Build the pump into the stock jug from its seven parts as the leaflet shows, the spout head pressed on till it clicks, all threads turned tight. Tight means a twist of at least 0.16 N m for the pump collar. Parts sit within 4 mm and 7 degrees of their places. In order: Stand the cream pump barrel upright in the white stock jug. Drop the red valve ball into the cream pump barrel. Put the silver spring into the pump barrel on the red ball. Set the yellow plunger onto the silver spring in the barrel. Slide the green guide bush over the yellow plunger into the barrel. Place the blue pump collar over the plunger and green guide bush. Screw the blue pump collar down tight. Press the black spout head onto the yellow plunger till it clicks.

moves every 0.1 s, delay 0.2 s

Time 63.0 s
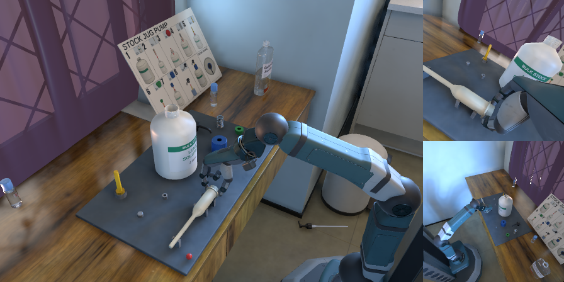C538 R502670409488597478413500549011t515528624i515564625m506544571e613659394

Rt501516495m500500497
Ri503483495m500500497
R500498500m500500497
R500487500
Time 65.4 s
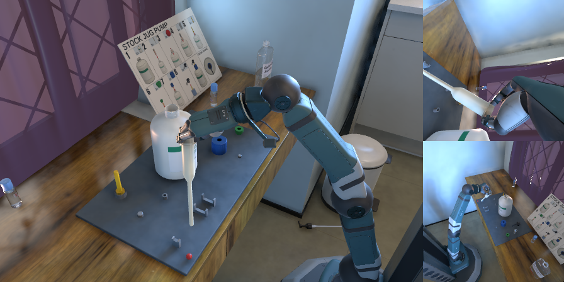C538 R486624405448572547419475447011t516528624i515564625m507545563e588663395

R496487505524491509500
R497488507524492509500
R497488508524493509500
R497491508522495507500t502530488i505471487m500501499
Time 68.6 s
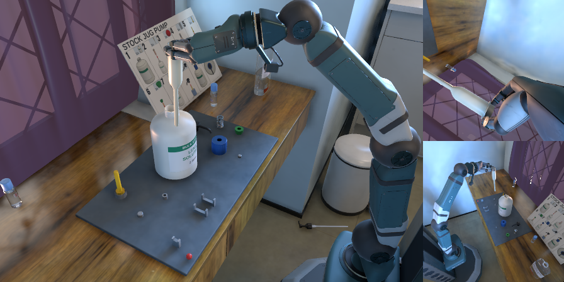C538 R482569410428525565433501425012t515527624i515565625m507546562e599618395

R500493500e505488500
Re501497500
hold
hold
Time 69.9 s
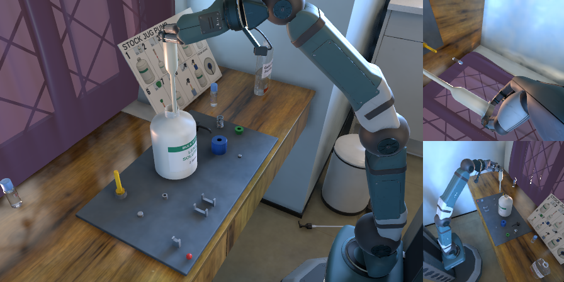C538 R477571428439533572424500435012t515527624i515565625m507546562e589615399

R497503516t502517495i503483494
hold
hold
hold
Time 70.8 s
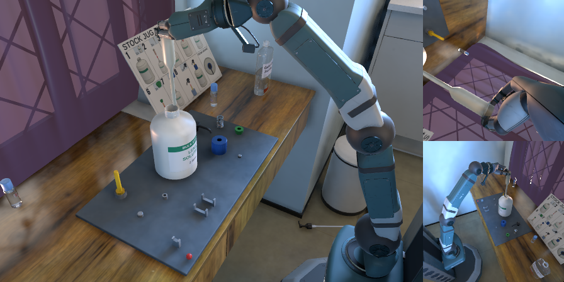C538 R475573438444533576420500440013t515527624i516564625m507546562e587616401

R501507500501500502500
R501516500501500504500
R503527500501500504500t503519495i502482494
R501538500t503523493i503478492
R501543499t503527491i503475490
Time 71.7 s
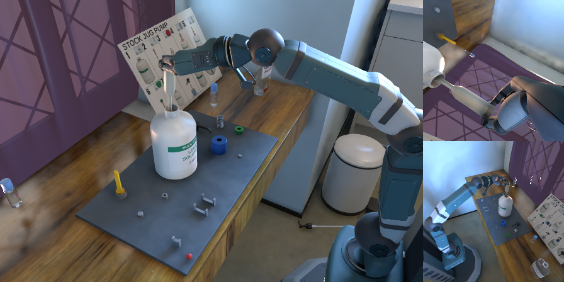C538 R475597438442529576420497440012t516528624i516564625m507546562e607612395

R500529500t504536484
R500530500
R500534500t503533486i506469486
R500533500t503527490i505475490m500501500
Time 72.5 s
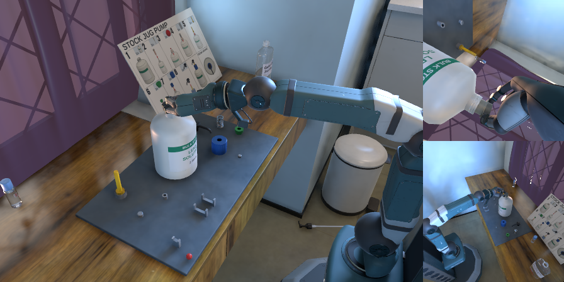C538 R475621438442530576420497440012t517528624i518565625m507546562e613612394

Rt502521493i503479492
Rt502518495i501481494
Rt503522493i501477492
R501500500500500500500t502518495i501481494
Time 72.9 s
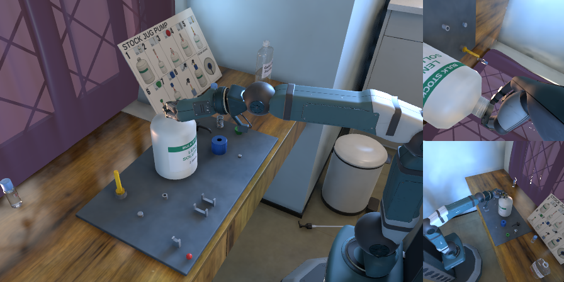C538 R475623438442530576420498440012t516528624i517565625m507545562e613611394

Rt501506498i502493498
Rt500499500i501501500
Rt500497500i501503500
Rt500495500i501505500
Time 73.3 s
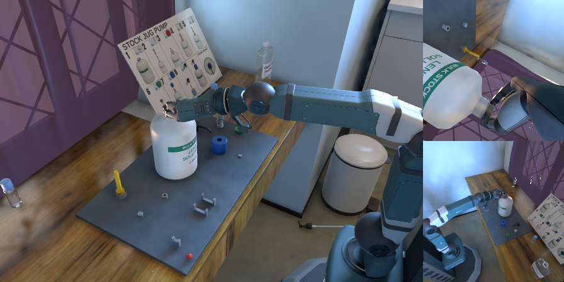C538 R475623438442530576420498440013t516527624i517566626m507545562e613611394

Rt500489500i500510500m500499505
Rt500492500i499510500m500499506
Ri498505500m500501507
Rm500500506
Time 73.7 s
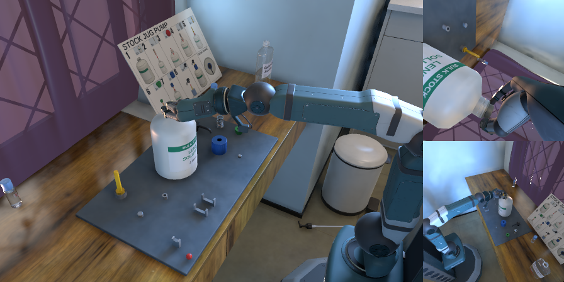C538 R475623438442530576420498440026t515518624i517575626m507544566e613612394

Rm500500506
hold
hold
R500490499499500500500t500505500i500495499
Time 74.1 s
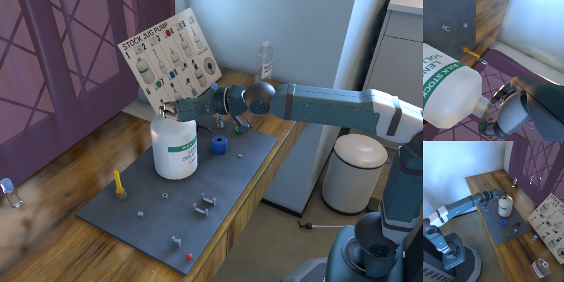C538 R475623438442530576420498440028t515517624i516576626m507544573e613611394

R500481497497500499500
R502477490492500498500
R503479482487500497500
R505484473483500495500t501510498i501490498m500500498
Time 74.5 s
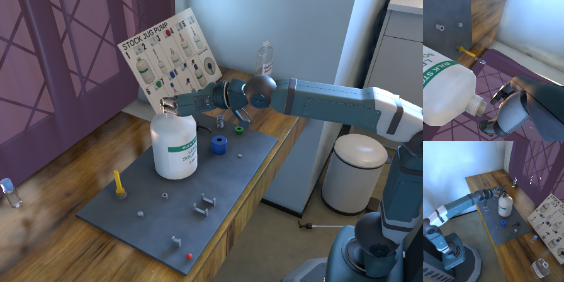C538 R475617436443535574420495441022t516521624i516572625m507544574e612611394

R505490468481500494500t500503500i500498500m499500500
R506498465481500494500t501512498i501489498m500500498
R505506465482501494500t499500501i499501501m500500501
R505512466482501493500t499496501i499505501m500500501
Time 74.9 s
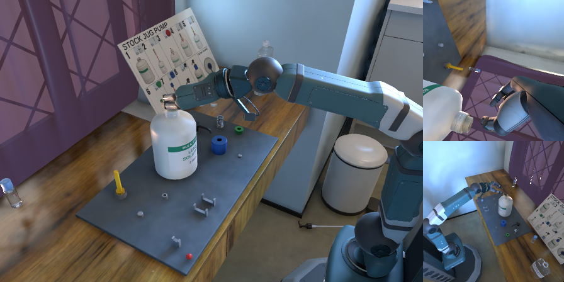C538 R478614423446556563419486443013t516527623i516566624m506544573e612611394

R504516468482502492500
R504519468482503492500
R504521470483504491500
R504523471483505491500
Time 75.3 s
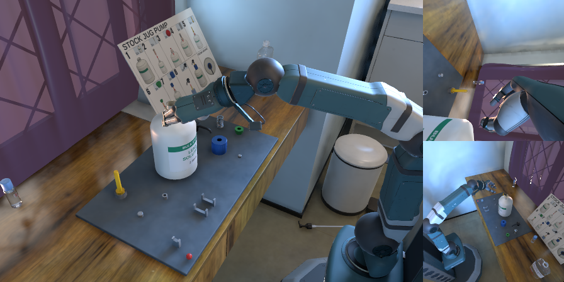C538 R480621410455575548415481450018t515524624i515571625m506544574e611612394

R503524472484505491500t500499500
R503527472485505491500
R504530470487504491500
R505534468487504492500
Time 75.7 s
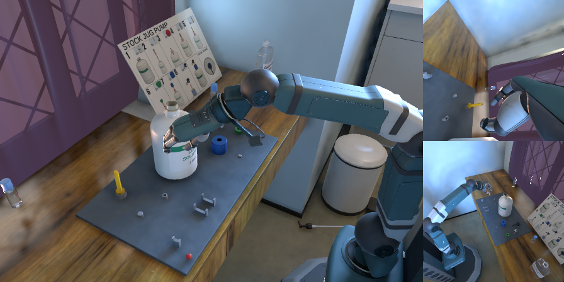C538 R482631398468589532410482461019t515523624i515571625m506544574e609612394

R505538464487504491500
R505540463488504490500
R505540462489505490500
R506540461489505490500
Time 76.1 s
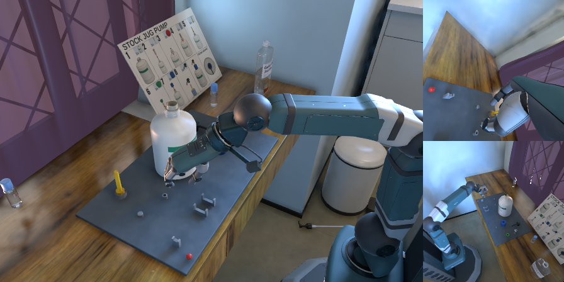C538 R484647384482597517406487469019t515523624i515571625m506544574e607612394

R506539460490505490500
R506532463491504491500
R505524468493504492500
R503514480496502495500
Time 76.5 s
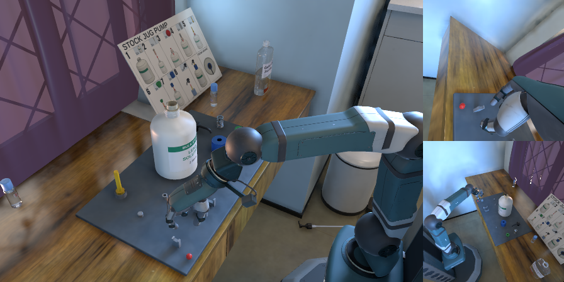C538 R487663369496600504403497477019t515523624i515571625m506544574e603612392

hold
hold
hold
hold
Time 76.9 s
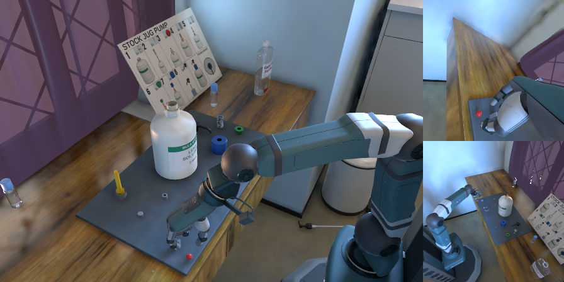C538 R487666363500600500402500479019t515523624i515571625m506544574e602612392

hold
hold
R500500499
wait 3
R501508498t500503500i500499500
R502517496500499500500t501507499i501495499m500500498
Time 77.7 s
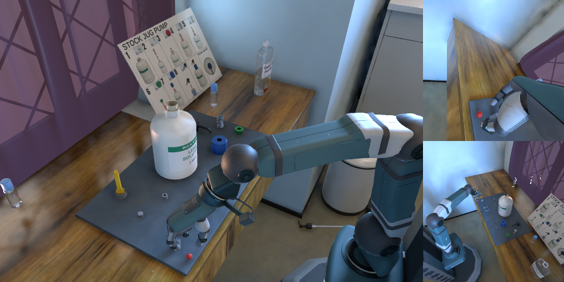C538 R487666363500600500402500479019t515523624i515571625m506544574e602612392

R502521496t500504500i500496500m500500501
R501519498m500500501
R501511499i500502500
R500504500t500505499i500497499m500500499
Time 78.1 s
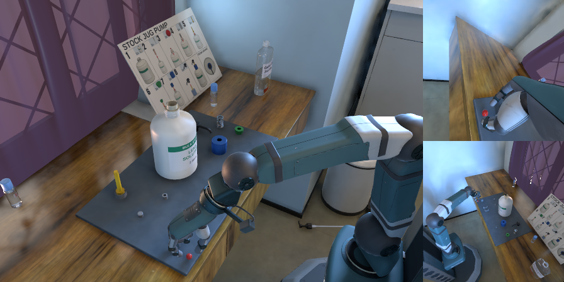C538 R488673362500600500402500478013t515528624i516568625m506544574e601612391

R500501500t500501500i500499500m500500499
Rt500505499i500495500
Rt501507498i501493499m500500497
Rt501509498i501491498
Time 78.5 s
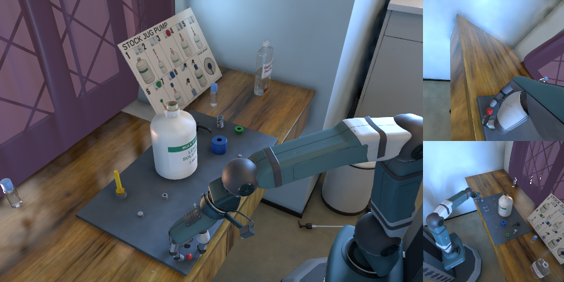C538 R488674362500600500402500478011t515529624i516566625m506544573e601612391

Ri501491498m500500497
Rt500505499m500500497
Ri500495499m500500497
Rt500505499m500500497
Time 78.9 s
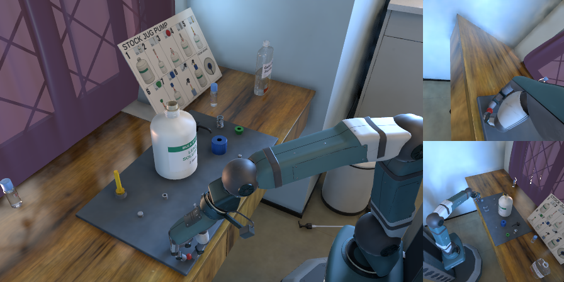C538 R488674362500600500402500478002t516535623i516560624m506544570e601612391

Rt500501500i500499500m500500497
R500498500t500500501i500501500m500500497
R500494500e500494500
R500489500t500501500i500499500m500501500e500488500
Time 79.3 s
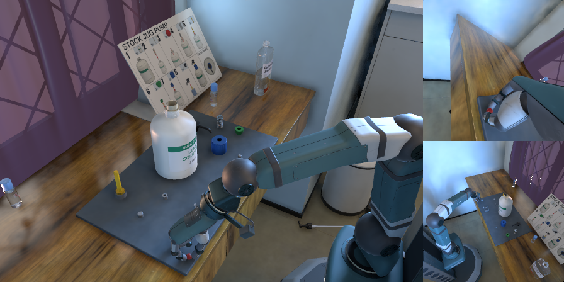C538 R488674362500600500402500478002t516535623i516561624m506544566e601612391

R500484500m500500501e500482500
R500480500t500502499i500498500e500480500
R500476500m500500501e501478500
R500472500e501478500
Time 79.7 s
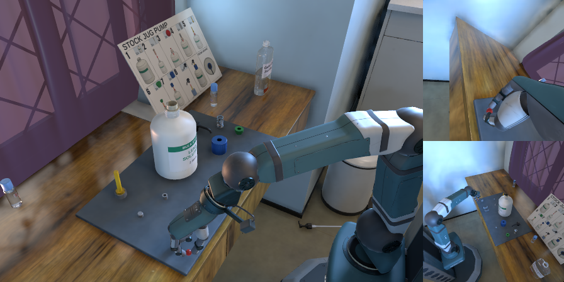C538 R488668362500600500402500478002t516535624i516561625m507544566e601606391

R500473500i500498500e501478500
R500476500e500478500
R500479500e500478500
R500479500i500497499e500478500
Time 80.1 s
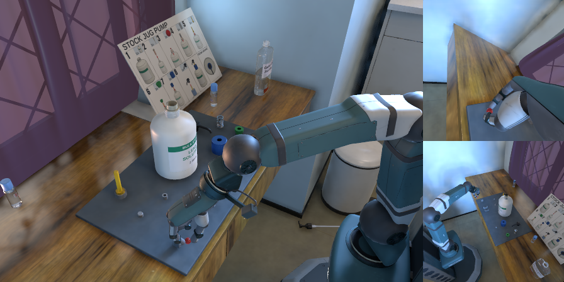C538 R488657362500600500402500478002t516535623i516561625m507544566e601597391

R500478500t500502500e500478500
R500478500e500478500
R500478500e500478500
R500479500e500478500
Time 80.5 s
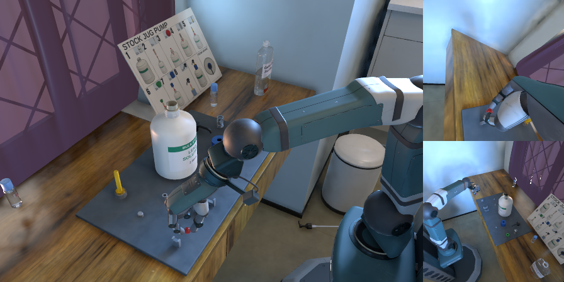C538 R488648362500600500402500478002t516535624i516560625m507544566e601588391

R500478500t500503499e500478500
R500479500e500478500
R500477500e501478500
R501478500e500478500
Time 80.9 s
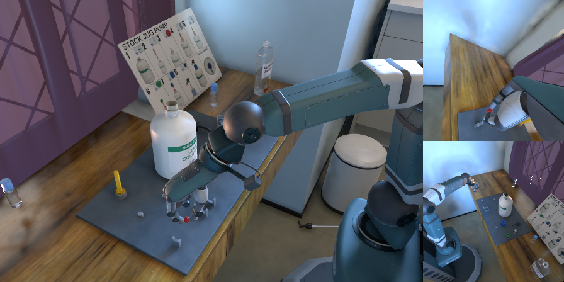C538 R488639362500600500402500478002t516535624i516561625m507544566e601579391

R501478500e501478500
R500478500e500478500
R500478500e500478500
R500478500e500478500
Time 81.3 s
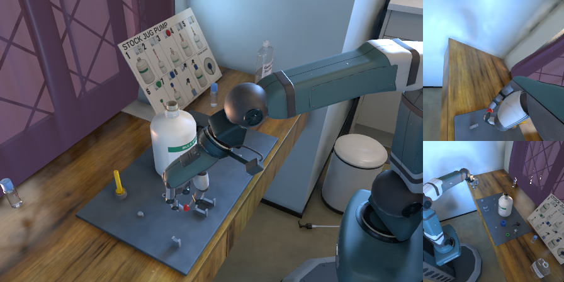C538 R488630362500600500402500478002t516535624i516561625m507544566e601570391

R500479500e500478500
R500478500e500478500
R500478501e500478500
R500478501e500478500
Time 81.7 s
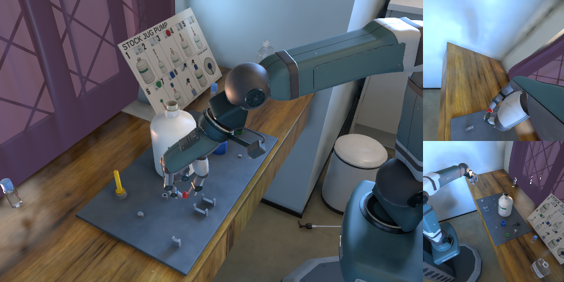C538 R488621362500600500402500478002t516535624i516561625m507544566e601560391

R500478500e500478500
R500479500e500478500
R500482500e500478500
R500487500e499481500
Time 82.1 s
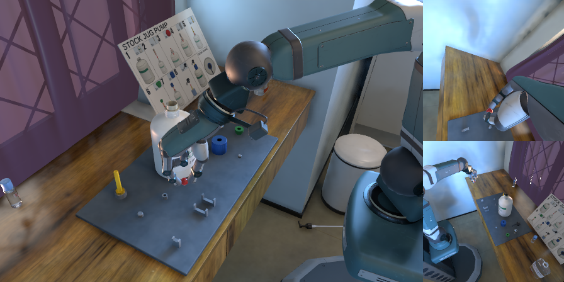C538 R488612362500600500402500478002t516535624i516561625m507544566e601551391

R500492500e499488500
hold
hold
R500500502
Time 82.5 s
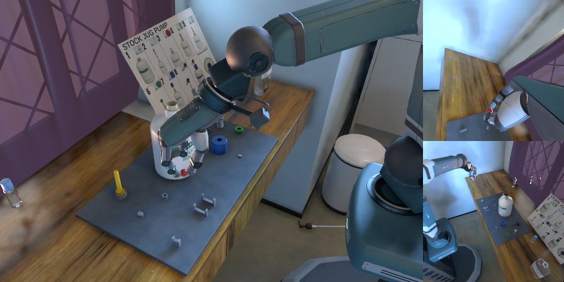C538 R488608362500600500402500478002t516535624i516561625m507544566e601546391

R498501513500503500500
R495502526500506500500
R492504539500509500500
R491505547500510500500
R491506552500511500500t499503499i500497499
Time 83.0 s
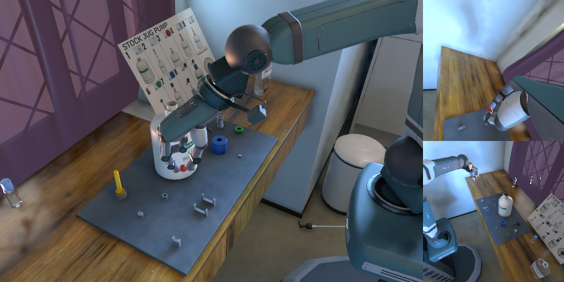C538 R487609368500600500401500483002t516535624i516561625m507544566e601546392

R490506554500512500500t499504499i501495499
R490506554500512500500t500505499m500500499
R490506554501511500500t500506498i501494498m500501498
R491506555501511500500t501507498i501493498m500500497
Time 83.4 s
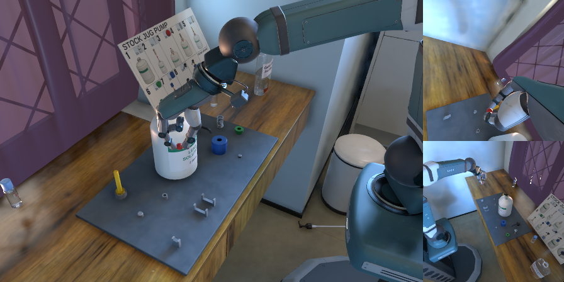C538 R483612388500600499400500500001t515536623i516560625m507544566e599546394

R490506555501511501500t501508498i501492498m500501498
R490506555501511501500m500500498
R491507555501510500500
R491506555501510500500t501509497i501491497
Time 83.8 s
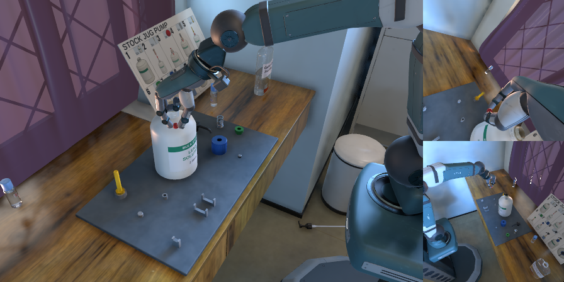C538 R479614409500600500401500515001t515536624i516560625m507545564e594547397

R491506554500510500500
R492505548500509500500
R494505539501507500500
R497503524
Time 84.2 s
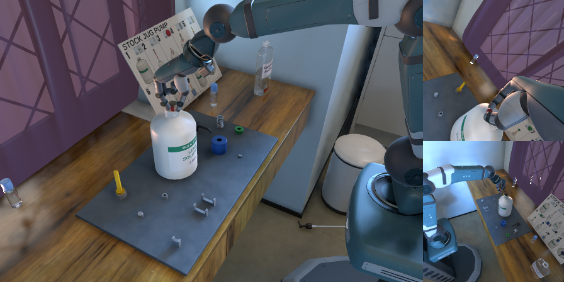C538 R476617431500600499404501529001t515536624i516559625m507545563e587550402

Rt501507498i501493498
Rt501504499i501496499
Rt501503499i501497499m500500502
hold
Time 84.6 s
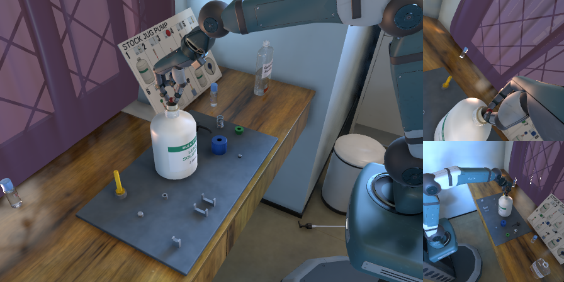C538 R474618438500600500406500533001t515536624i516560625m507545563e585550403

Rm500499503
R500500501i500496499
R500503501
hold
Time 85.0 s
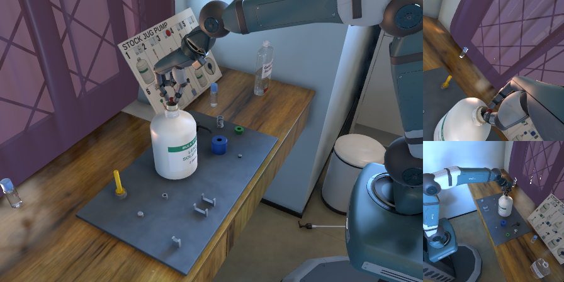C538 R475618439500600500406500533001t515536624i516560625m507544566e585550404

R500502500
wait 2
Rt500502500i500498500
Rt500499500i500499500
Rt500498500i500502500
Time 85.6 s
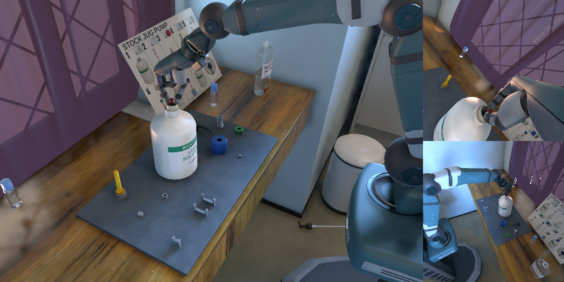C538 R475619439500600500406500533001t515536624i516560625m507544566e585550404

Rt500496500i500504500
hold
Rt500496500m500500502
Rt500496500m500499503
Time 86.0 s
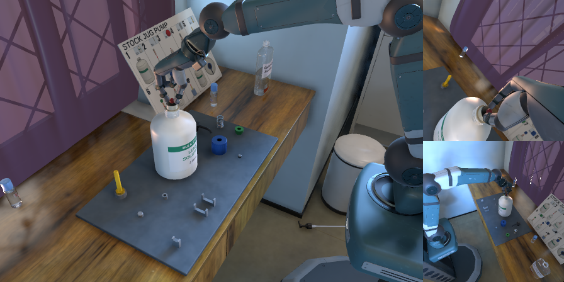C538 R475619439500600500406500533005t515533624i516563625m507544566e585550404

Ri499501500m500498504
Rm500498504
Rm500500502
Rm500500502
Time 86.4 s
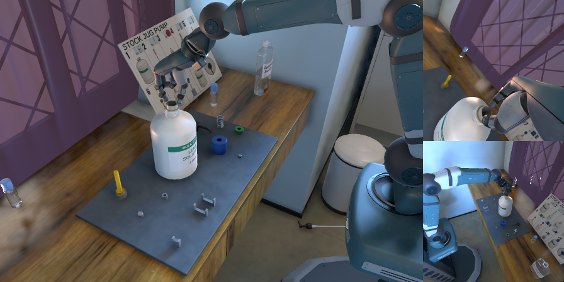C538 R475619439500600500406500533009t515529624i515565626m507542569e585550404

hold
Rm500500502
hold
Rm499501501
Rt500498501i500502501m499501502
Rt500490502i500512502m499501512
Rt500476503i502523502m499509533
Rt501466499i505531499m498537548
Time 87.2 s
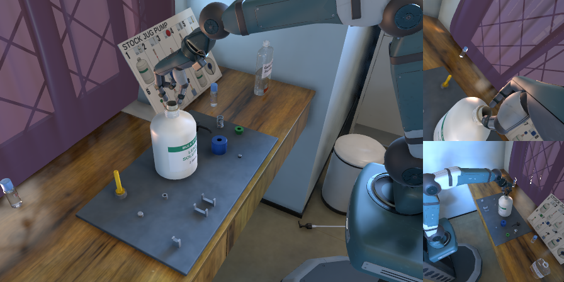C538 R475619439500600500406500533012t514527624i515567626m506542573e585550404

Rt501469497i508528497m499559540
Rm501555520
Ri505509498m502534504
Ri502503499m502513499
